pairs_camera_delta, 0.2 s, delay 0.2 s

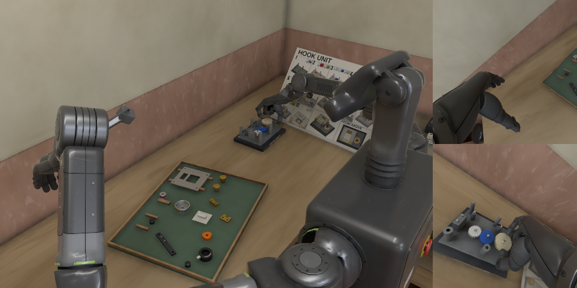R 201 -85 1582, -11 87 49, -77 -38 51, 23, tips 16 21 107, 17 72 108, 6 45 63, -10 43 56, -22 42 51. L -278 97 803, 1 84 55, 78 34 -53, 96, tips 15 12 123, 21 -106 124, 4 -106 125, -13 -107 122, -28 -104 102. Base. Camera 845, -1 -84 -55

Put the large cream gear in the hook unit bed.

R: position x=+0 y=+10 z=+6 grip=-15 thumb thumb_x=+0 thumb_y=+4 thumb_z=-1 index index_x=+1 index_y=-5 index_z=-1 middle middle_x=+0 middle_y=+0 middle_z=+0 ring ring_x=+0 ring_y=+0 ring_z=+0 little little_x=+0 little_y=+0 little_z=+0 | base forward=+0 left=+0 turn_left=+0.0
